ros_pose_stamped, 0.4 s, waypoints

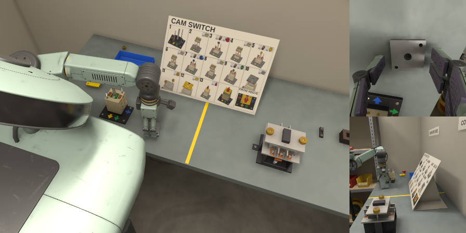R 519 -52 39, 0 0 -100, -98 -22 0, 72. Base. Camera -18 -299 885, 57 17 -80, 32 -95 2
pose: {position: {x: 0.5195, y: -0.0517, z: 0.0385}, orientation: {x: -0.781, y: 0.625, z: 0.000, w: 0.001}}
gripper: {position: 0.0717}
base: {forward: 0.0000, left: 0.0000, turn_left: 0.000}

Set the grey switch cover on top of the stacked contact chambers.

pose: {position: {x: 0.5195, y: -0.0519, z: 0.0205}, orientation: {x: -0.781, y: 0.625, z: 0.000, w: 0.001}}
